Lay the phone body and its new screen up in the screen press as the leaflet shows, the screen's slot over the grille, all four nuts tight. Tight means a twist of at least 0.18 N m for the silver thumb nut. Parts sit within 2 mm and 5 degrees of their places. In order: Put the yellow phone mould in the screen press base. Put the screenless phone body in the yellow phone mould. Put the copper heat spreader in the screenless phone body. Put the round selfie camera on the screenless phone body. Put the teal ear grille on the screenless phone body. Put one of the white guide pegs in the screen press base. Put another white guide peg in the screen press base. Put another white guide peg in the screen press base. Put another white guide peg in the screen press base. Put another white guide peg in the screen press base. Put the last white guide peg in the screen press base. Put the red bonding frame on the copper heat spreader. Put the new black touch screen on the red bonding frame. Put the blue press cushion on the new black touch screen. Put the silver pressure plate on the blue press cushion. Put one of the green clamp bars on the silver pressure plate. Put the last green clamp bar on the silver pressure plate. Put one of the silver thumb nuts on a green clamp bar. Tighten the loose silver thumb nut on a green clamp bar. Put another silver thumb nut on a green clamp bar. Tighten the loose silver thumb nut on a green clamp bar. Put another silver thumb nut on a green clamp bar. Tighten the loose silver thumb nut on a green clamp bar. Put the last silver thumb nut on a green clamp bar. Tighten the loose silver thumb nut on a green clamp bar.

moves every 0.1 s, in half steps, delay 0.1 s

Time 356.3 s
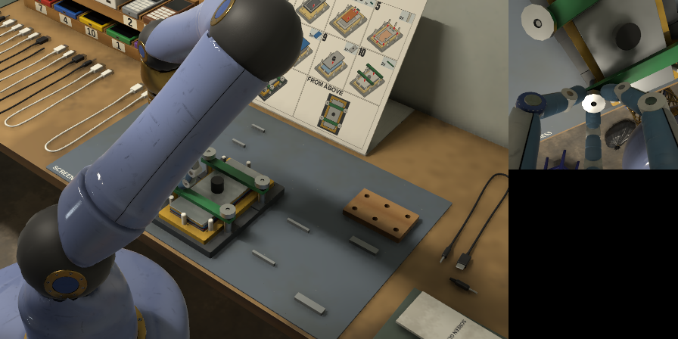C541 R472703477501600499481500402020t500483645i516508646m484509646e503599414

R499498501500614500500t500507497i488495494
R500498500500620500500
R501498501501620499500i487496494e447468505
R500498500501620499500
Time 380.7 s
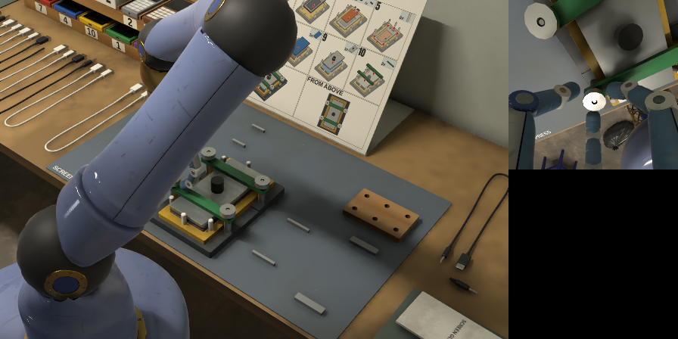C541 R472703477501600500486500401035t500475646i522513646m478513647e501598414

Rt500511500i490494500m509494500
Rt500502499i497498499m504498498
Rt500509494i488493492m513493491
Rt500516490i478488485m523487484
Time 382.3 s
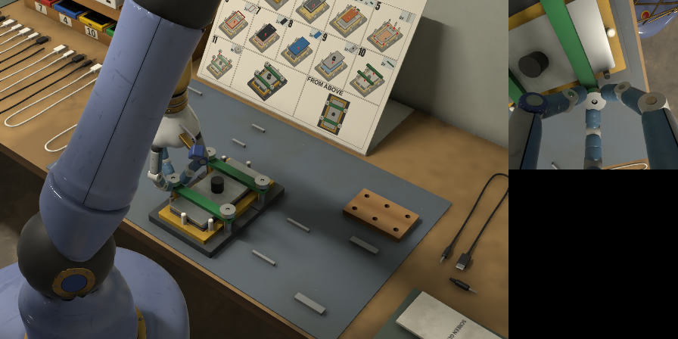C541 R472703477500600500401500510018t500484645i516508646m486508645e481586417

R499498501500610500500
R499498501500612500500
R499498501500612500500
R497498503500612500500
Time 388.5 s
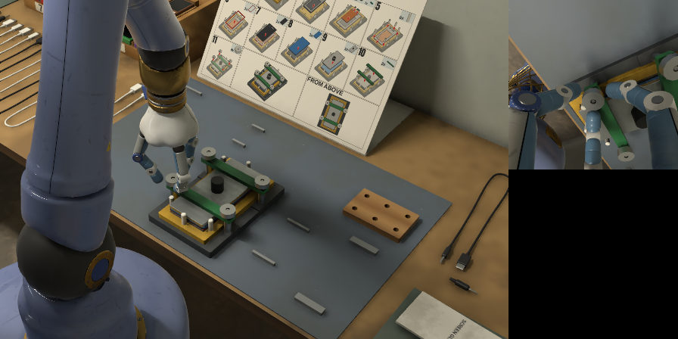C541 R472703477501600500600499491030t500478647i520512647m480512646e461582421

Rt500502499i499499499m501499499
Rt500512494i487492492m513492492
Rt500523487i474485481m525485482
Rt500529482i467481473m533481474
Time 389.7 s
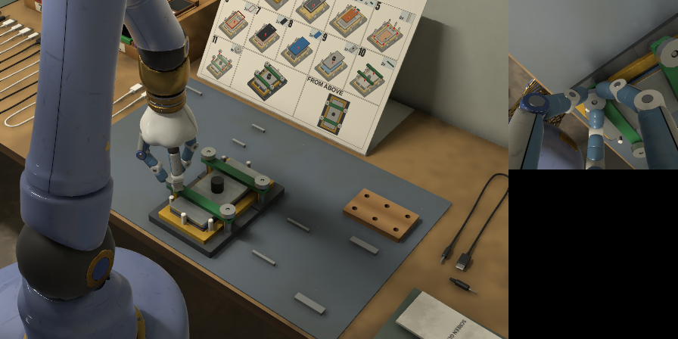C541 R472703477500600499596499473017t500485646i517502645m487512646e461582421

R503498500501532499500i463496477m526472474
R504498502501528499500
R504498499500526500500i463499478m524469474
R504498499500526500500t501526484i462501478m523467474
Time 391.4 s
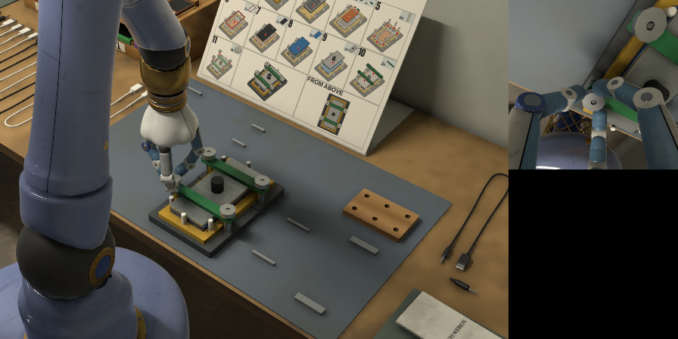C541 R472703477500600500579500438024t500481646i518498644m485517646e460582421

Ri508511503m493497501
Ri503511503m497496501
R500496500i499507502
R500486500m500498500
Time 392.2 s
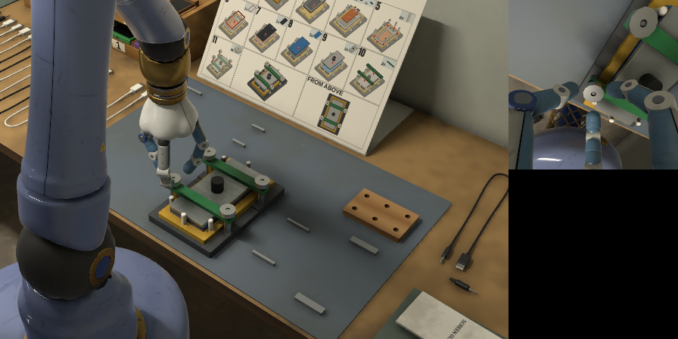C541 R472698477500600500579500438036t500474646i523513647m478513647e458581419

hold
R500500500
hold
R499498501t500497501i503502500m497502500
R496488504t500491501i508504500m492505500
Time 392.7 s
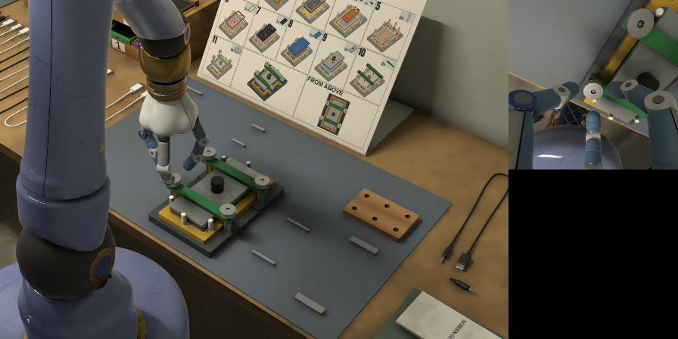C541 R472697477500600500579500438036t500474646i522513647m478513647e458580418

R491474505t500486500i512507500m488507500
R485456511t500484500i515508500m485508500
R480440516t500483500i516509500m484509500
R477428519t500483500i516509500m484509500
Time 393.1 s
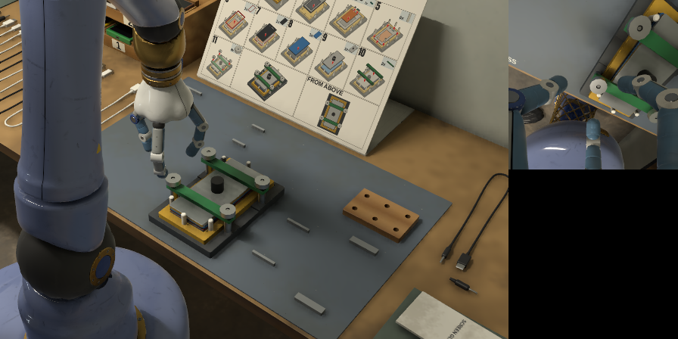C541 R470690479500600500579500438068t500457647i536521647m464521647e456579415

R475422520t500483500i516509500m484509500
R477430519t500483500i516509500m484509500
R481444515t500484499i516509499m484509499
R488462511t500485500i515509499m484509499
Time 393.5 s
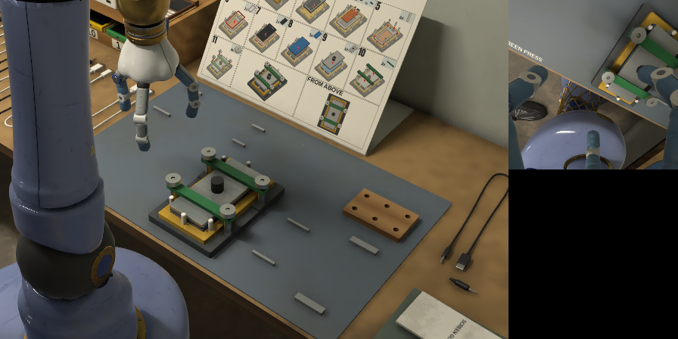C541 R465675482501600500579500438114t500435647i556532648m444532647e452578410

R491476508t500486500i512508499m487507499
R496488504
Ri503502500
hold
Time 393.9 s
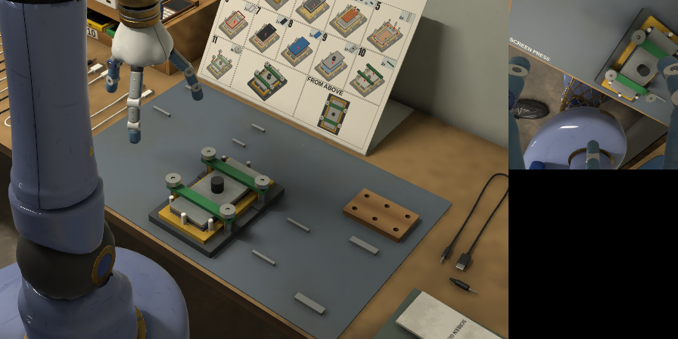C541 R463671484500600500579500438142t500418647i571541646m429541646e452578409

hold
hold
hold
hold
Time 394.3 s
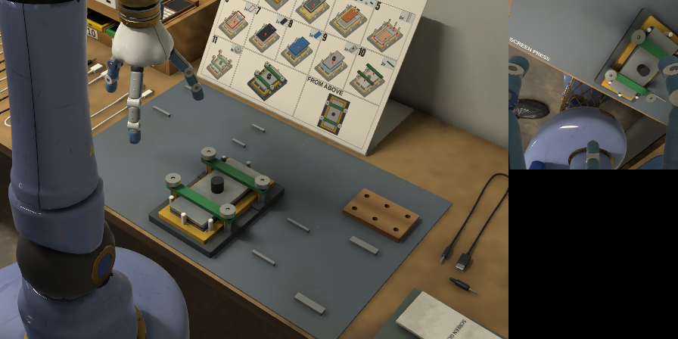C541 R463671484500600500579500438142t500418647i571541647m428541646e452578409

hold
hold
hold
hold
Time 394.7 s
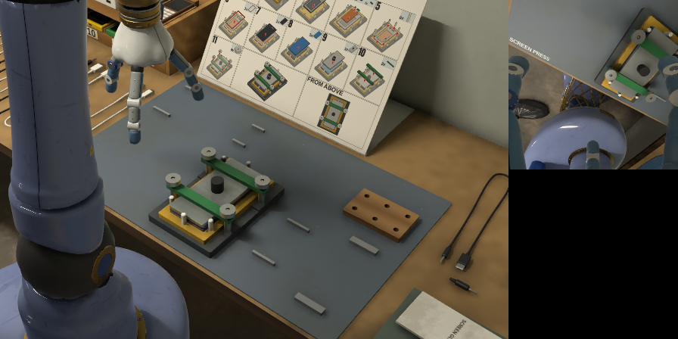C541 R463671484500600500579500438142t500418647i571541647m428541646e452578409

done
